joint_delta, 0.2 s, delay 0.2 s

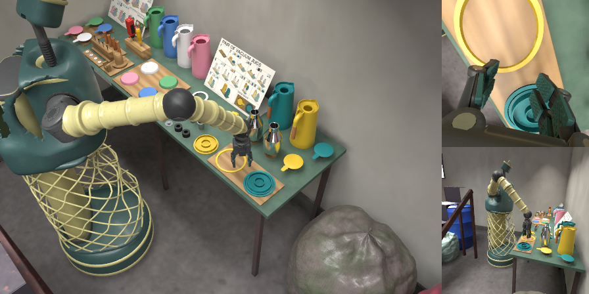R joints 116 23 24 93 -57 -39 -43, 797 -232 79, 2 0 -100, 99 -14 2, 62. Torso joints 698. Base. Camera 471 -1505 1665, 12 65 -75, 98 -19 -1

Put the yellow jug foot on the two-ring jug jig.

R523431493576486551608500 B500500500
